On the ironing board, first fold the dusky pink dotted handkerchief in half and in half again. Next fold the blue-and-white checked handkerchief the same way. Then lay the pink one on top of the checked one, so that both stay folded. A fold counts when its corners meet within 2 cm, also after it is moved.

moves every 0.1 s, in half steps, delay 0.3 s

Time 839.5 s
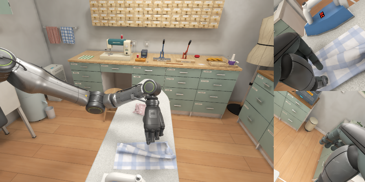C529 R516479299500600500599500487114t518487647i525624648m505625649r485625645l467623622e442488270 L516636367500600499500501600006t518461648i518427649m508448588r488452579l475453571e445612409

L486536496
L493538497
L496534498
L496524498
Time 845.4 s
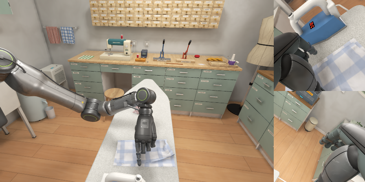C529 R516479299500600500599500487114t518487647i525624648m505625649r485625645l467623622e442488270 L508639356500600498506502600082t518512647i518376648m508448588r488452579l475453571e441619404

hold
hold
hold
hold
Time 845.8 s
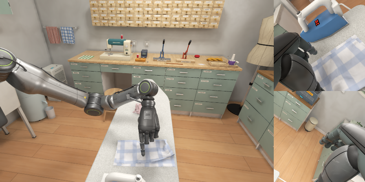C529 R516479299500600500599500487114t518487647i525624648m505625649r485625645l467623622e442488270 L511633364500600499503501600083t518512647i518376648m508448588r488452579l475453571e444614409

hold
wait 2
L503500499500498500500t500497501i500503501
L509500500500494500500t500493501i500507501
L513500499500492500500t500490501i500509501
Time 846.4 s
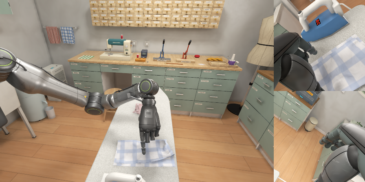C529 R516479299500600500599500487114t518487647i525624648m505625649r485625645l467623622e442488270 L512633364500600499503501600083t518512647i518376648m508448588r488452579l475453571e444613409

L515500500501492498500t500490500i500509500
L515500500501492498500t500490500i500509500
L516500498501492498500t500490500i500510500
L516500498500490500500t500490500i500510500
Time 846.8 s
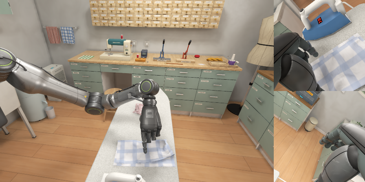C529 R516479299500600500599500487114t518487647i525624648m505625649r485625645l467623622e442488270 L513633364500600499500501600069t518503648i518385649m508448588r488452579l475453571e444613409

L516500498500490500500t500490500i500510500
L516502498500490500500t500491500i500510500
L516502498500492500500t500491500i500511500
L516502498500492500500t500491500i500511500
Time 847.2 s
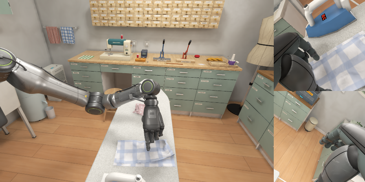C529 R516479299500600500599500487114t518487647i525624648m505625649r485625645l467623622e442488270 L516634365500600500495500600049t518490648i518398649m508448588r488452579l475453571e445613409

L515500500501492498500t500491500i500511500
L515500500501490498500t500490500i500510500
L515500500501490498500t500490500i500505500
L515500500500490500500t500490500i500506500
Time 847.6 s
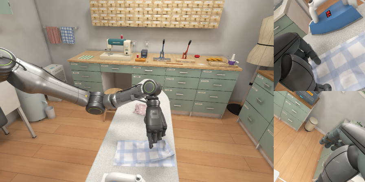C529 R516479299500600500599500487114t518487647i525624648m505625649r485625645l467623622e442488270 L519634365499600499491501600031t518479648i518412649m508448588r488452579l475453571e446612408

L516500498500492500500t500495500i500505500
L516500498500492500500t500498499i500503499
L516500498498492499500t500494498i500507498m500500499r500500498l500500499
L518500499499492497500t500499500i500501500m499500500r500500499l500501500
